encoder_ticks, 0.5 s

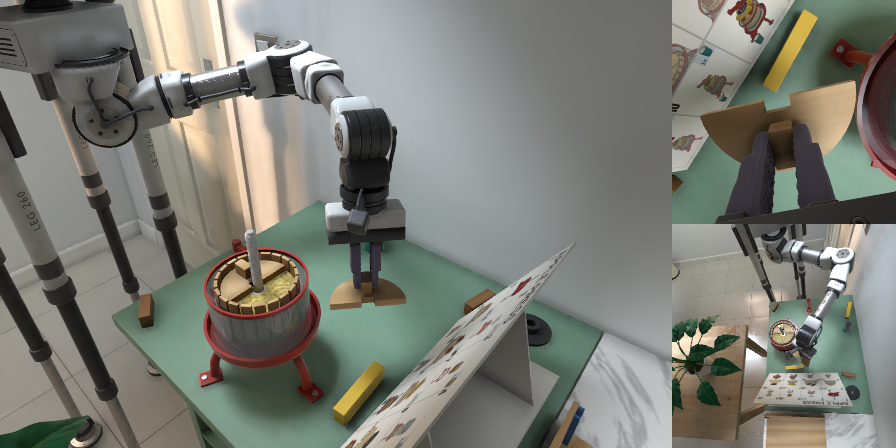R joints -48 98 91 96 80 79 10, 794 -34 194, 9 -14 -99, -84 -54 0, 15. Torso joints 645. Base. Camera 1012 -516 646, -40 73 -55, 88 47 -2
1503,3169,3078,3136,2959,2947,2158,15,645,0,0,2048

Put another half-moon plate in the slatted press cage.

1568,3167,3020,3056,2893,3054,2618,7,645,0,0,2048
